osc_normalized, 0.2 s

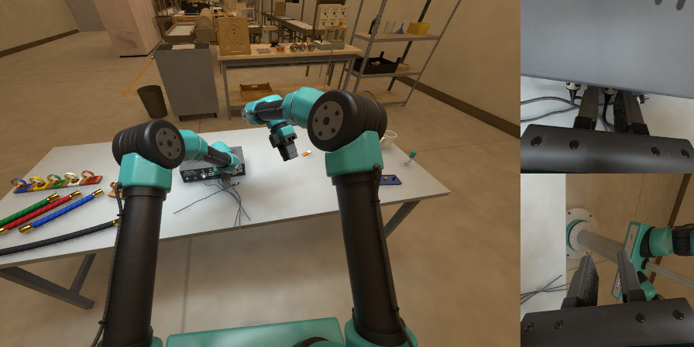R 606 -166 1058, -61 -33 -72, -62 -37 69, 26. L 753 105 828, 25 1 -97, 9 -100 1, 20. Camera 52 -7 1506, 72 -6 -69, -9 -100 0

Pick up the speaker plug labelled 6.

[0.000, 0.000, 0.000, 0.000, 0.000, 0.000, 0.44, -0.006, 0.000, 0.013, 0.000, 0.000, 0.000, 0.42]
